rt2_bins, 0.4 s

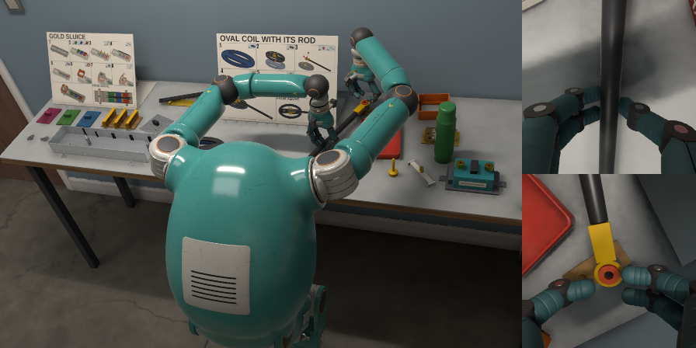R 649 -208 57, 0 0 -100, 52 85 0, 23, tips 0 -21 130, 12 19 130, -12 19 131. L 437 -113 34, 4 0 -100, -42 -91 -2, 12, tips 0 16 145, 12 -14 146, -12 -14 145. Base. Camera -858 -512 1234, 65 32 -69, 30 -94 -16

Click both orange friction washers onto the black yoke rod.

0 128 128 121 128 128 128 232 128 132 128 128 125 128 128 124 128 128 128 128 128 128 128 255 128 128 128 128 128 128 128 128 128 128 128 128
